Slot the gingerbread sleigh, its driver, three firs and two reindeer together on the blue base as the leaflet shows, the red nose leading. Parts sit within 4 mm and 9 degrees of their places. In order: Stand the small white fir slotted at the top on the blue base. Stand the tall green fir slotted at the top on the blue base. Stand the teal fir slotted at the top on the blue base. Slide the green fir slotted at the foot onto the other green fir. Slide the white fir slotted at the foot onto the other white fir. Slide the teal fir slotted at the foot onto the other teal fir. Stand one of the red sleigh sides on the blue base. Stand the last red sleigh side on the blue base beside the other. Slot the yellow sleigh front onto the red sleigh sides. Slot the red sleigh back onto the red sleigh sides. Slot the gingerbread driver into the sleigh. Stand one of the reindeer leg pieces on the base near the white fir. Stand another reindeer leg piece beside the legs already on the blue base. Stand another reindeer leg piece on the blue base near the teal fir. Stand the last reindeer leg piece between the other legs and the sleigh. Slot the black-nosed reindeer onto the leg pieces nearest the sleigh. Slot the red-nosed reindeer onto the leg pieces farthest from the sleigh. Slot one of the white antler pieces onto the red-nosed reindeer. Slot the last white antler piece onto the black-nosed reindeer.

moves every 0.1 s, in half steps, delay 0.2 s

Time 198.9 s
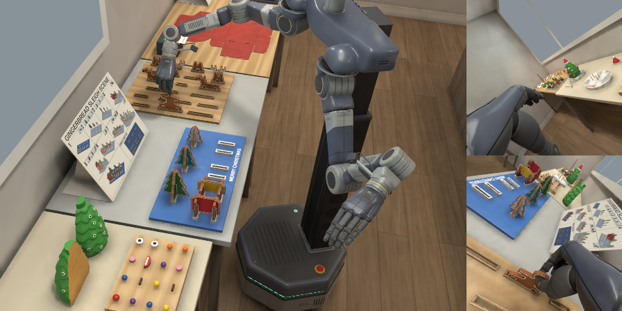C542 R450806693500600500483500401000t515535625i516554626m506544574r490540566l479539559e521730735 L580743451467588465560548564096t515512623i521394624m504394625r487393622l472396602e603769530

R502498501t501506499i501494499
R502490501m500500497r500500497l501500497
R502476501
R502462501
R504452502m500500498r499501499l500501499
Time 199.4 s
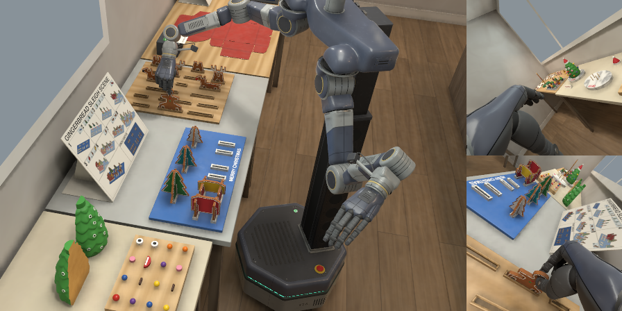C542 R450805693500600500483500401000t515536625i516554626m506544570r491540562l479539556e521729736 L580743451467588465560548564096t515512623i521394624m504394625r487393622l472396602e603769530

R502452501
R502462501
R502478501e501486503
Re498492499
hold
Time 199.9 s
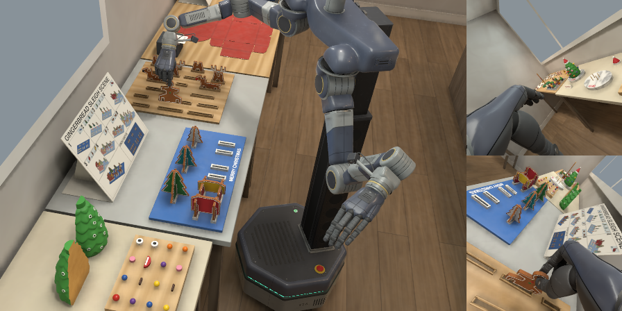C542 R450794693500600500483500401000t515535625i517553626m506544568r490541561l479540555e523724738 L580743451467588465560548564096t515512623i521394624m504394625r487393622l472396602e603769530

hold
R503482499
R503462497
R507440483499500502500e505466509
R514426467e504454510
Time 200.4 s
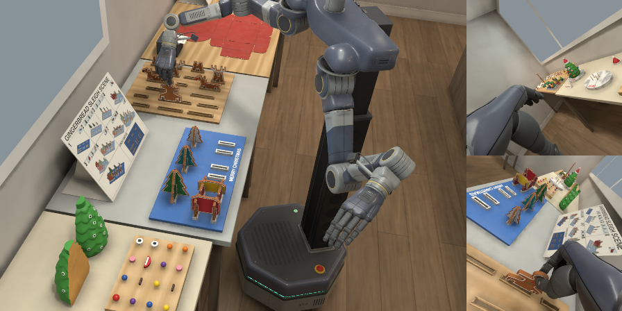C542 R450791692500600500483500401000t515535625i517553626m506544568r490541561l479540555e523721739 L580743451467588465561548564096t515512623i521394624m504394625r487393622l472396602e603768530

R521424444e502452505 Le499504497
R528434425e499460502
R531446413498502499500e493464495
R534464406e486470488
R534472401e478470480
